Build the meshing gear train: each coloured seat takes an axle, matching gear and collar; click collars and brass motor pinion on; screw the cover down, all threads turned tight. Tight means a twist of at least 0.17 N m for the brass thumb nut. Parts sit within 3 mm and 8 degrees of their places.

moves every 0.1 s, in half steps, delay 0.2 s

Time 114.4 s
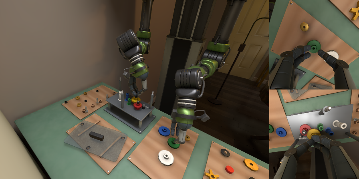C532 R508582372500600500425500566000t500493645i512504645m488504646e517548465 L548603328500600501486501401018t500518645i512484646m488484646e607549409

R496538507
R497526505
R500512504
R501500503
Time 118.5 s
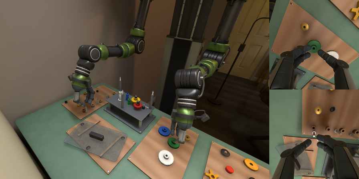C532 R446597368500600500544500590013t500484645i512515647m488514647e504545454 L548603328500600501486501401018t500518645i512484646m488484646e608549409

R502538501
R502544501
R501542503
R500534500
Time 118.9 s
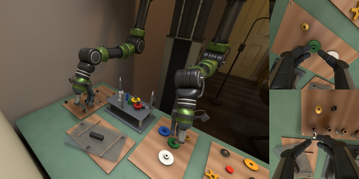C532 R446602368500600501544499590013t500484645i512515647m488514647e504544454 L548603328500600501486501401018t500518645i512484646m488484646e608549409

R500524500
R502514501
hold
hold
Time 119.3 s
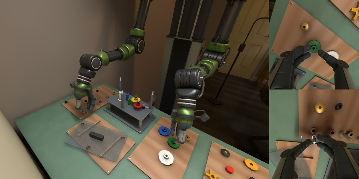C532 R446608368500600501545499590013t500484645i512515647m488514647e504544454 L548603328500600501486501401018t500518645i512484646m488484646e608549409

hold
hold
Rt500504500i500495500m500495500
R499498502
Rt500504500i500495500m500495500
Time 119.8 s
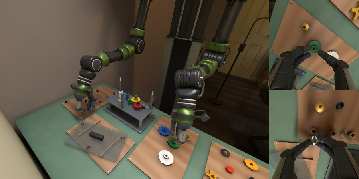C532 R446609368500600500545500590013t500484645i512515647m488514647e504544454 L548603328500600501486501401018t500518645i512484646m488484646e608549409

Rt500504500i500494500m500494500
Rt500504500i500494500m500494500
Rt500502501i500497500
Rt500502499i500497498m500499499
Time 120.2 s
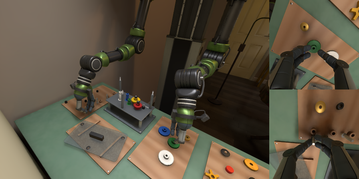C532 R446609368500600500545500590002t500489645i512509647m488508647e504544454 L548603328500600501486501401018t500518645i512484646m488484646e608549409

Rt500506497i500495497m500498498
Ri500494497m500498498
Rt500507497i500493497m500496498
Rt500505498i500492497m500497499
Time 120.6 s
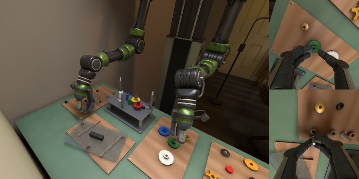C532 R446609368500600500545500590000t500491645i512509647m488504645e504544454 L548603328500600501486501401018t500518645i512484646m488484646e608549409

hold
hold
R503480502
R509458505502498501500
R524426514502492501500
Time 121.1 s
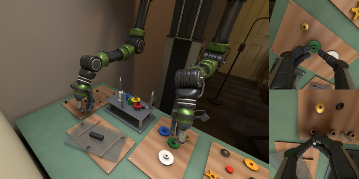C532 R446608368500600500545500590000t500492645i512508647m488502645e504544454 L548603328500600501486501401018t500518645i512484646m488484646e608549409

R543404525503486502500
R569394537504480500500
R588396543506474501500
R607406543506468501500
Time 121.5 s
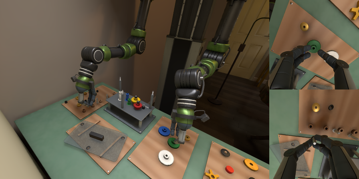C532 R450597370499600501540499591000t500492645i512508647m488502645e506545456 L548603328500600501486501401018t500518645i512484646m488484646e608549409

R619416538507462500500
R628426525507458500500
R634436512507454500500
R636452495506450501500
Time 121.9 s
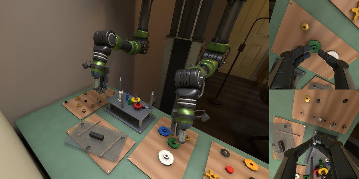C532 R469581377497600505521496598000t500492645i512508647m488502645e514548465 L548603328500600501486501401018t500518645i512484646m488484646e608549409

R636470483506450501500
R626498473506452501500
R610524469504458500500
R577544475504468500500
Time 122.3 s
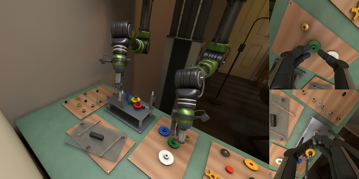C532 R488575376495600507497493600000t500492645i512508647m488502645e516548466 L548603328500600501486501401018t500518645i512484646m488484646e607549409

R546550485503480499500
R522538494
hold
hold
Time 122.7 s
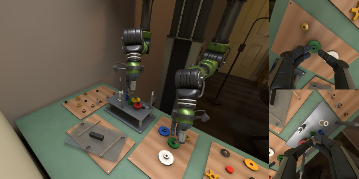C532 R500581372493599508480490598000t500492645i512508647m488502645e518548465 L548603327500600501486501401018t500518645i512484646m488484646e607549409

hold
hold
R501504503497498498500 L501506503
R500510504 L501514503497502501500
R500514504 L501524503
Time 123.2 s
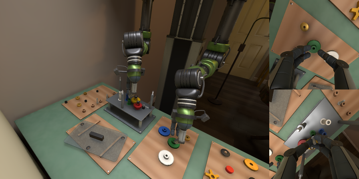C532 R501583371494599508479491597000t500492645i512508647m488502645e518548466 L548604328500600501486501401018t500518645i512484646m488484646e607549409

R501514503 L501528503
R501514503 L499526502
R501512503 L500520500
R501512503 L500512500
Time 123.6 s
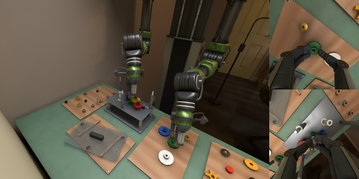C532 R501585372494600507478492597000t500492645i512508647m488502645e518548467 L548608328500600500485500401018t500518645i512484646m488484646e608549410

R500510500
R501512503
R501512503
hold
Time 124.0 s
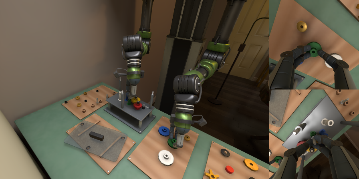C532 R501586372494600507478492597000t500492644i512508647m488502645e518548467 L548609328500600500485500401018t500518645i512484646m488484646e608549410

hold
hold
hold
R501508503 Lt500495500i500504500m500504500
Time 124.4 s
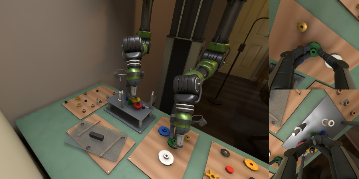C532 R500587372494600506478492597000t500492644i512508647m488502645e518548468 L548609328500600500485500401018t500518645i512484646m488484646e608549410

R501510503
Lt500495500i500505500m500504500
Lt500495500i500505500m500505500
R502508504 Lt500499500i500501500m500501500
Lt500495497i500504498m500504498
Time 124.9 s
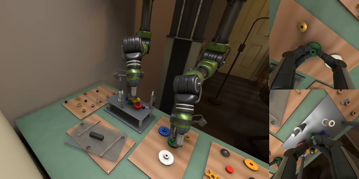C532 R500588372494600506478492597000t500492644i512508647m488502645e518548468 L548609328500600500485500401009t500513646i512487647m488487647e608549410

R501504503500500500500 Lt500489494i500508496m500509496
R501500503t500503499i500491496 Lt500485493i500512495m500512495
hold
hold
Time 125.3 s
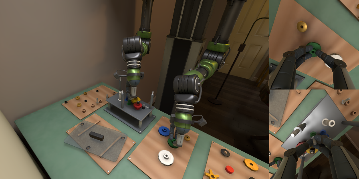C532 R500588372494600506478492597000t500492644i512508647m488502645e518548468 L548609328500600500485500401006t500511644i512488646m488488646e608549410

hold
Rt500502500i500496499m500499500
Rt500501500i500500501m500501500
Rt500499500i500502500m500502500
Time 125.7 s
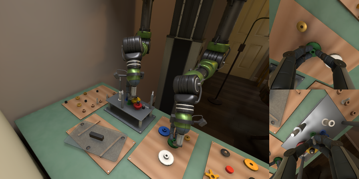C532 R500588372494600506478492597000t500491645i512508647m488502645e518548468 L548609328500600500485500401006t500511644i512488646m488488646e608549410

Rt500497500i500503500m500503500
Rt500495500i500503499m500504500
Rt500495500i500504499m500504500
Rt500495500
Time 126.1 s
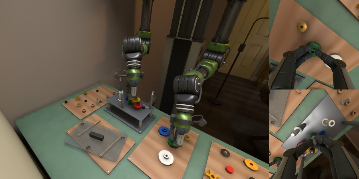C532 R501588372494600506478492597000t500490644i512511647m488504645e518548468 L548609327500600500485500401006t500511644i512488646m488488646e608549410

Rt500495501i500502500
Rt500496501
hold
Rt500497501
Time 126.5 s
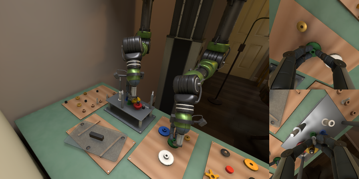C532 R500588372494600507478492597007t500487644i512514647m488507645e518548468 L548609328500600500485500401006t500511644i512488646m488488646e608549410

Rt500497501
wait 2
R502482501t500494502i500501500m500506501 L495484504
R501464503t500493502m500507501 L485466510500498500500
R495442504t500496501 L462442522
R485432510498502499500t500502500m500504501 L438424536500498500500
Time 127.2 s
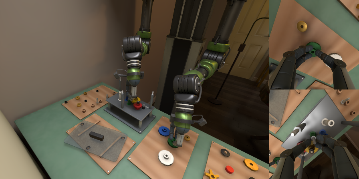C532 R501586372494600507478492597015t500481646i512515647m488512646e518548468 L547608328500600500485500401006t500511644i512488646m488488646e608549410

R457438524498508499500 L418416550500496500500
R427454539498514499500 L406414559502494501500
R401476556499520497500 L401416568502492501500
R388496567498522496500 L400420574503490499500
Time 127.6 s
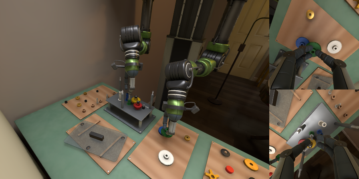C532 R495576374495600506482493598015t500483646i512515647m488515646e517548467 L536595334500600500487500401006t500511644i512488646m488488646e604549407

R386514575498524496500 L400426581503488499500
R387524581497522498500 L404432588503488499500t500488495i500512495
R392534584496522500500 L407438594502490501500
R399542588496520500500 L411446599500492500500
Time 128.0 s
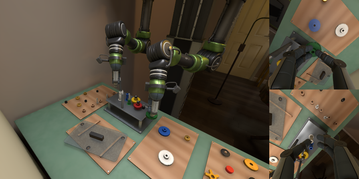C532 R477577385498600505494495600015t500483646i512515647m488515647e517548472 L519583347500600500493501400006t500511644i512488646m488488646e595548403

R404550590496520500500 L415456604
R411556594497520498500 L423468603502500501500
R416562595496522500500 L439484587
R423570594497522501500 L456500565
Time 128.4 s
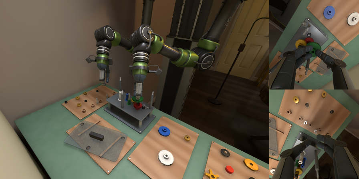C532 R462583398499600502504498600015t500483646i512515647m488515647e519549476 L506576361500600500497500400006t500511644i512488646m488488646e587546403

R433576589497520501500 L476506537
R443580580497518501500 L490504517
R461574561
R475560539499508502500
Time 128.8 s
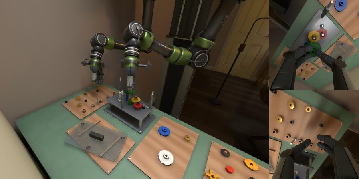C532 R448597414501600500517500599015t500483646i512515647m488515647e523549479 L499576371500600501496501400006t500511644i512488646m488488646e581545404

R489538519
hold
R501506503
hold
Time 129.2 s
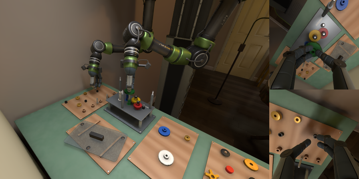C532 R445605419500600500520500598015t500483646i512515647m488515647e524549479 L499576371500600501496501400006t500511644i512488646m488488646e581545404

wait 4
R503498499
hold
hold
R504506500 L503504499501500498500
R504514500 L503510499
R504524500 L503514499
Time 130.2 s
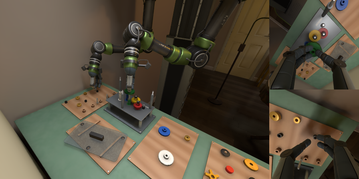C532 R445605419500600500520500598015t500483646i512515647m488515647e524549479 L499576371500600501496501400006t500511644i512488646m488488646e581545404

R502530501 L503514499
R502528501 L503514499
R502522501 L503512499
hold
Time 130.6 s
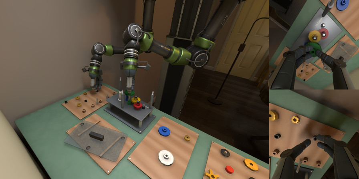C532 R445609419500600500520500598015t500483646i512515647m488515647e524549479 L499578371501600502496502400006t500511644i512489646m488489646e581545404

R502506501 L502504501t500489496m500511495
hold
hold
hold
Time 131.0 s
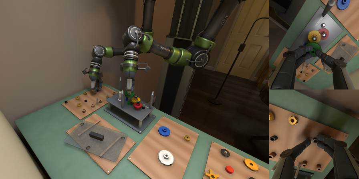C532 R445611419500600500520500598015t500483646i512515647m488515647e524549479 L499579371501600502496502400006t500511644i512489646m488489646e581545404

Rt500505500i500495500m500496500 L502506501
Rm500495500 L503512499
Rt500506500i500495500m500495500 L503520499
Rt500506500i500494500m500495500 L503524499
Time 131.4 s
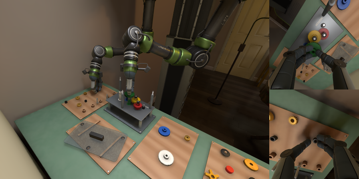C532 R445611419500600500520501598011t500485646i512513647m488514647e524548479 L499580371501600502496502400006t500512645i512489646m488489645e582545404

Rt500501500i500494500m500495500 L503526499
Rt500503499i500498499m500498499 L503524499
Rt500506497i500496498m500496498 L502520501
Rt500509496i500496497m500496497
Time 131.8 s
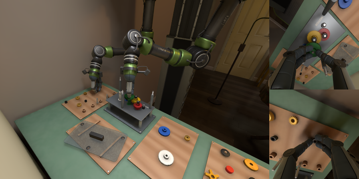C532 R445611419500600499520501598005t500487646i512509648m488510647e524548479 L499584370501600502496502400006t500512645i512489646m488489645e582545404

L502504501
Ri500494498m500495498 L502500501
L502498501
Ri500494498
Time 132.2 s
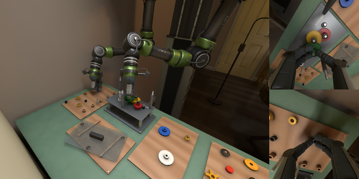C532 R445611419500600500520500598004t500489645i512510646m488510646e524548479 L499585370500600502496502400005t500512645i512489646m488489645e582545404

hold
Lt500487494m500509496
hold
hold
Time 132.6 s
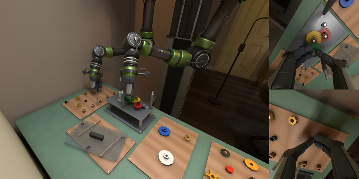C532 R445611419500600500520500598003t500489645i512509647m488510646e524549479 L499585370501600502496502400006t500512645i512489646m488489645e582545404

Lt500494498i500506498m500505499
Lt500501500i500501500m500501500
Lt500502500i500499500m500499500
Lt500502500i500497500m500498500
Lt500502500m500497500
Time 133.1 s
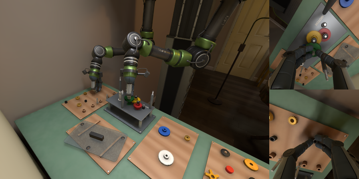C532 R445611419500600500520500598003t500489645i512509647m488510646e524549479 L499585370501600502496502400007t500513645i512489646m488489646e582545404

hold
Li500498500
Lm500498500
Li500498500
Li500499500
Lm500500499
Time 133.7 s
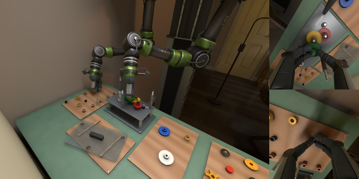C532 R445611419500600500520500598003t500489645i512509647m488510646e524549479 L499585370501600502496502400013t500516645i512486646m488485646e582545404

hold
Lt500501500m500501500
hold
R503496499 L502496501
R507484492500498500500 L502482501
R514468483500496500500 L503462499m500499500
R530446460500490500500 L508442491500506500500t500501500i500499501m500498501
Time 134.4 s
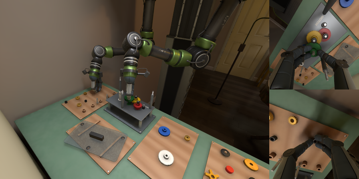C532 R445611418500600500520500598003t500489645i512509647m488510646e524549479 L499585370501600502496502400014t500517645i512485646m488486645e582545404

R546432436503484499500 L518432476500510500500
R562424416503480499500 L535450451500514500500i500499500
R572422406503478499500 L553480427500516500500i500499500
R581422403501478498500 L571516412500522500500m500499500
